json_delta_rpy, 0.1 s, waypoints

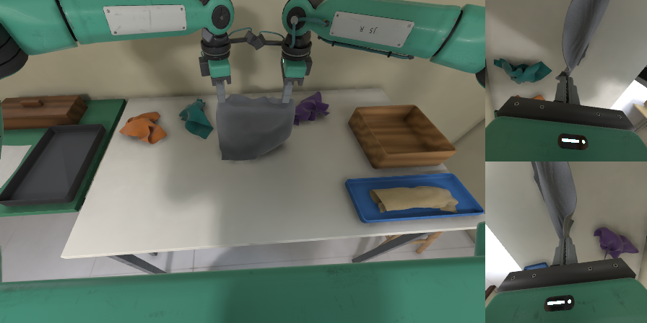R 629 -155 211, -1 1 -100, 100 -9 -1, 2. L 632 32 217, 0 0 -100, -99 -16 0, 2. Head -3 53. Camera 130 -4 572, 60 -3 -80, -5 -100 0

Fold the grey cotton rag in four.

{"right": {"position": {"x": 6.8, "y": 0.6, "z": 20.0}, "rotation": {"roll": 0.0, "pitch": -0.1, "yaw": -0.4}, "grip": 0.03}, "left": {"position": {"x": 7.3, "y": 0.4, "z": 19.0}, "rotation": {"roll": 0.0, "pitch": 0.0, "yaw": 0.3}, "grip": 0.04}}
